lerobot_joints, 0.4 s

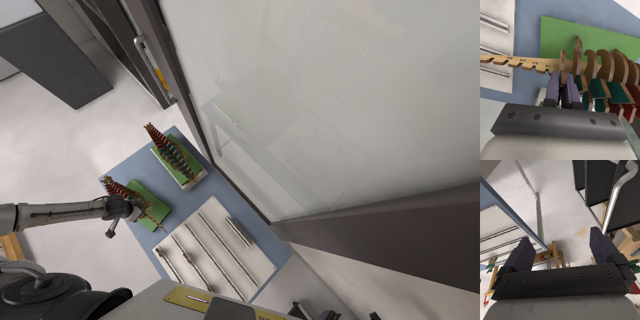R joints -66 21 19 133 -149 87 -139, -23 -370 244, -30 7 -95, -62 -77 14, 94. L joints 12 80 -82 107 39 -34 33, 175 476 166, 0 0 -100, 37 93 0, 9. Torso joints 743. Camera 215 13 980, 36 9 -93, 24 -97 0
{"right_j1.pos": -66.4, "right_j2.pos": 20.6, "right_j3.pos": 18.5, "right_j4.pos": 132.8, "right_j5.pos": -148.5, "right_j6.pos": 87.2, "right_j7.pos": -139.4, "right_grip.pos": 100, "left_j1.pos": 12.4, "left_j2.pos": 79.9, "left_j3.pos": -81.6, "left_j4.pos": 107.3, "left_j5.pos": 38.8, "left_j6.pos": -34.2, "left_j7.pos": 33.3, "left_grip.pos": 10, "t1.pos": 742.8}

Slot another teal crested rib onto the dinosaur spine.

{"right_j1.pos": -66.4, "right_j2.pos": 20.6, "right_j3.pos": 18.5, "right_j4.pos": 132.8, "right_j5.pos": -148.5, "right_j6.pos": 87.2, "right_j7.pos": -139.4, "right_grip.pos": 100, "left_j1.pos": 12.5, "left_j2.pos": 80.8, "left_j3.pos": -81.4, "left_j4.pos": 108.6, "left_j5.pos": 38.9, "left_j6.pos": -34.7, "left_j7.pos": 33.5, "left_grip.pos": 22, "t1.pos": 742.8}
